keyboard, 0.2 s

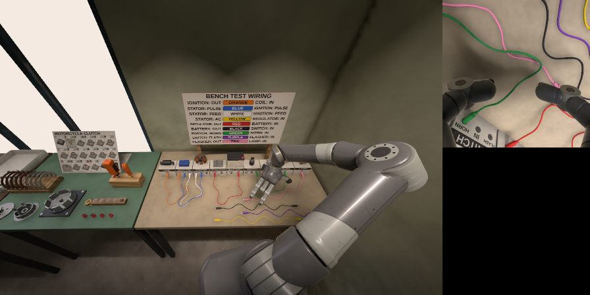R 274 813 528, -5 100 -4, -67 -6 -74, 45, tips 0 -36 158, 30 125 156, 0 33 160, -30 125 157. Base. Camera 906, 0 68 73, 100 0 0

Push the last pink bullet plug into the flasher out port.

> a47 f12 s17 i1 q6 l1
